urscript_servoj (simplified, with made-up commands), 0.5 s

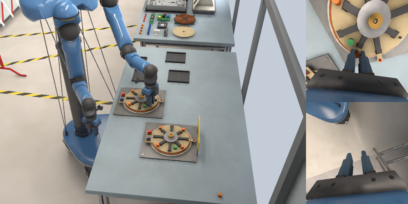R joints 44 -12 119 0 -107 42, 279 -405 778, 0 0 -100, 100 7 0, 27. L joints -40 46 61 0 -108 28, 541 -171 920, 0 0 -100, 22 98 0, 15. Torso joints 643. Base. Camera 1148 -1502 2174, -31 69 -65, 91 41 0
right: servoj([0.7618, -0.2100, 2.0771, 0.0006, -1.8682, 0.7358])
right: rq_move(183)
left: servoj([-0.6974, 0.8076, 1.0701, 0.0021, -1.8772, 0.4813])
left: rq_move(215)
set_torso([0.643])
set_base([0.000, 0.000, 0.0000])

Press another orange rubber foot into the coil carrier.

left: servoj([-0.6970, 0.8036, 1.0575, 0.0022, -1.8604, 0.4808])
left: rq_move(255)
set_base([0.000, 0.000, -0.0002])
